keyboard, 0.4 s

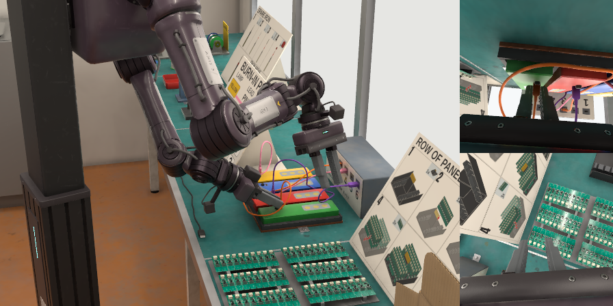R 214 736 1503, 26 90 -35, -80 0 -60, 28. L 104 864 1651, 82 55 18, -22 1 98, 11. Base. Camera 917, 0 41 91, 100 1 0

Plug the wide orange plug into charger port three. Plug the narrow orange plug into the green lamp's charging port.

L> r6 x11
